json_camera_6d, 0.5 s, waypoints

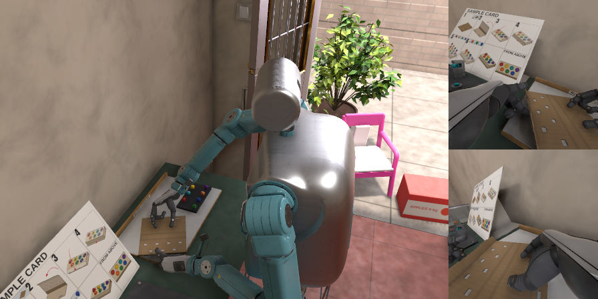R -232 285 1485, 6 96 -26, -100 4 -9, 27, tips 16 17 125, 15 76 126, 6 44 74. L -192 372 1362, -29 3 96, 94 -19 29, 0, tips 52 -87 90, 16 -57 127, 6 -44 74. Base. Camera 1117, 1 -82 -58
{"right": {"position": [-0.232, 0.285, 1.485], "rotation": [0.075, -0.261, -0.963, -0.995, 0.042, -0.088], "gripper": 0.027, "thumb": [0.016, 0.017, 0.125], "index": [0.015, 0.076, 0.126], "middle": [0.006, 0.044, 0.074]}, "left": {"position": [-0.192, 0.372, 1.362], "rotation": [-0.190, -0.981, -0.030, 0.938, -0.191, 0.290], "gripper": 0.000, "thumb": [0.052, -0.087, 0.090], "index": [0.016, -0.057, 0.127], "middle": [0.006, -0.044, 0.074]}, "base": [0.000, 0.000, 0.000]}

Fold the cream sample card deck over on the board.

{"right": {"position": [-0.231, 0.290, 1.487], "rotation": [0.081, -0.256, -0.963, -0.994, 0.050, -0.097], "gripper": 0.031, "thumb": [0.012, 0.016, 0.124], "index": [0.013, 0.080, 0.125], "middle": [0.006, 0.044, 0.074]}, "left": {"position": [-0.193, 0.333, 1.354], "rotation": [-0.195, -0.980, -0.036, 0.933, -0.197, 0.300], "gripper": 0.000, "thumb": [0.026, -0.046, 0.081], "index": [0.014, -0.050, 0.125], "middle": [0.006, -0.044, 0.075]}, "base": [0.000, 0.000, 0.000]}
